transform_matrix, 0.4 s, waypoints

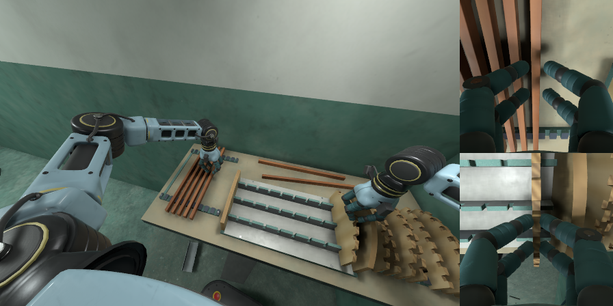R 474 -231 159, 0 -2 -100, 14 -99 2, 2, tips 19 -9 130, 19 9 131, -19 9 131, -19 -9 131. L 517 302 59, 0 -1 -100, 13 -99 1, 15, tips 19 15 131, 19 -16 131, -19 -16 131, -19 16 131. Base. Camera 129 34 620, 65 29 -70, 41 -91 0
right matrix: 0.990 0.138 0.000 0.474 0.138 -0.990 -0.022 -0.231 -0.003 0.022 -1.000 0.159; gripper: 0.002; thumb: 0.019 -0.009 0.130; index: 0.019 0.009 0.131; middle: -0.019 0.009 0.131; ring: -0.019 -0.009 0.131
left matrix: 0.992 0.128 -0.001 0.517 0.128 -0.992 -0.006 0.302 -0.002 0.006 -1.000 0.059; gripper: 0.015; thumb: 0.019 0.015 0.131; index: 0.019 -0.016 0.131; middle: -0.019 -0.016 0.131; ring: -0.019 0.016 0.131
base: 0.000 0.000 0.000

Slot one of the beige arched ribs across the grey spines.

right matrix: 0.990 0.139 0.004 0.474 0.139 -0.990 -0.021 -0.232 0.001 0.021 -1.000 0.143; gripper: 0.000; thumb: 0.019 0.012 0.118; index: 0.019 -0.024 0.108; middle: -0.019 -0.024 0.108; ring: -0.019 0.024 0.108
left matrix: 0.991 0.134 0.005 0.517 0.134 -0.991 -0.005 0.302 0.005 0.006 -1.000 0.059; thumb: 0.019 0.015 0.130
